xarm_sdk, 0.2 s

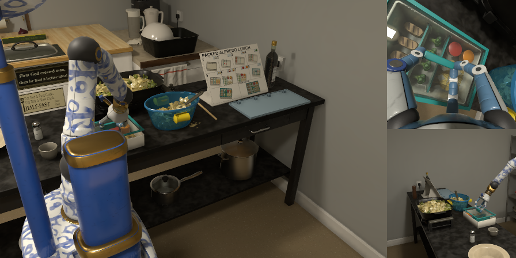R 470 -263 936, 62 -4 -78, -2 -100 4, 39, tips 0 -61 147, 6 9 145, -6 9 145. Base. Camera -855 180 1690, 73 -47 -50, -53 -85 2
arm.set_servo_cartesian([469.6, -262.9, 936.3, 177.3, -38.3, 0.6])
arm.set_gripper_position(233)
arm.move_thumb(0.0, -60.9, 146.9)
arm.move_index(5.8, 9.1, 145.1)
arm.move_middle(-5.6, 9.1, 145.0)
base.move(0.0, 0.0, 0.0)

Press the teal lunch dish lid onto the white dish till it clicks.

arm.set_servo_cartesian([469.7, -262.8, 936.5, 177.4, -38.3, 0.6])
arm.set_gripper_position(144)
arm.move_thumb(0.0, -29.8, 144.1)
arm.move_index(-4.6, -5.5, 136.0)
arm.move_middle(6.2, -7.8, 134.4)
base.move(0.0, 0.2, 0.0)
